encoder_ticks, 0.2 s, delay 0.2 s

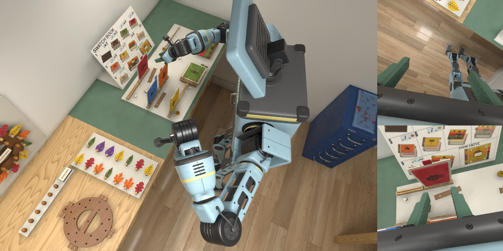R joints 51 51 -48 118 25 -86 -115, 520 -310 1019, 68 -19 -71, -27 -96 0, 40. L joints 124 71 -81 128 118 -110 62, 283 320 1229, 0 0 -100, 0 -100 0, 110. Torso joints 513. Base. Camera 260 647 2120, 2 -46 -89, -98 -16 6
2634,2627,1499,3390,2328,1072,743,40,3455,2860,1129,3501,3394,793,2756,110,513,0,0,2048

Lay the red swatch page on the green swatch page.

2658,2557,1462,3261,2189,1184,738,40,3455,2860,1130,3501,3394,793,2756,110,513,0,0,2048
